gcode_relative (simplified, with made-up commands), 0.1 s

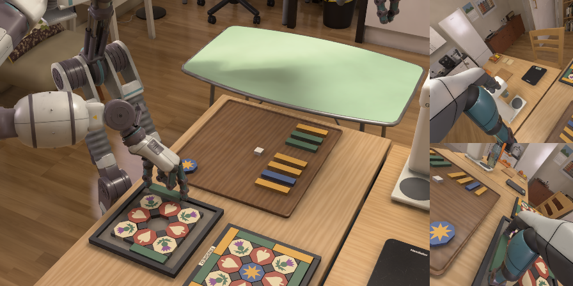R 534 -183 50, 0 0 -100, 93 36 0, 66, tips 22 2 153, 21 119 155, 9 56 78. L 740 325 499, 0 0 -100, -100 0 0, 119, tips 22 14 152, 30 -130 154, 6 -130 154. Camera 1594 -889 1135, -62 52 -59, 65 76 -1

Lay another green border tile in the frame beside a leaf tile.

T1 G91 G1 X-1.4 Y-0.2 Z-1.9 A0.0 B0.0 C0.0 S50.6
